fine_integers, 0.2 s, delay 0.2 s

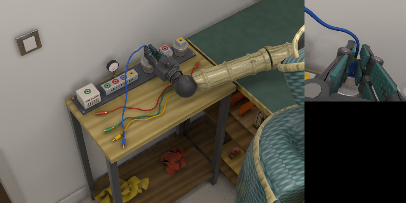R 844 183 115, 95 31 0, 31 -95 3, 12. Camera -449 558 1389, 62 -18 -76, -31 -95 -2
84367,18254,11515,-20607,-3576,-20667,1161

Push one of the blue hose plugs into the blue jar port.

84320,18323,11548,-20638,-3589,-20620,2581
